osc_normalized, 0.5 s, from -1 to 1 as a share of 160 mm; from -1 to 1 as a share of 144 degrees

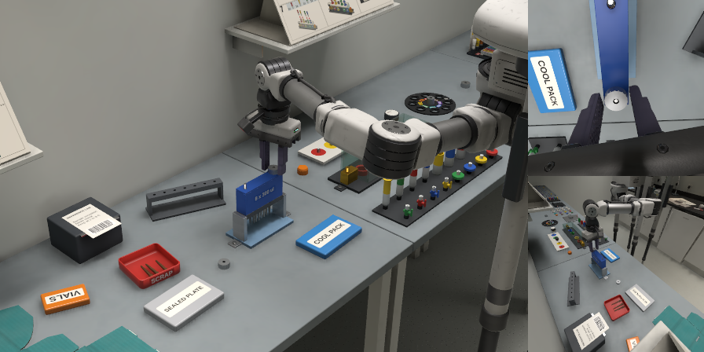R 632 281 147, 0 1 -100, 98 18 0, 32. Base. Camera -413 1424 1038, 59 -63 -51, -73 -68 0

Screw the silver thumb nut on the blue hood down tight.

[0.000, 0.002, 0.002, -0.002, -0.001, 0.097, 0.65, 0.000, 0.000, 0.000]
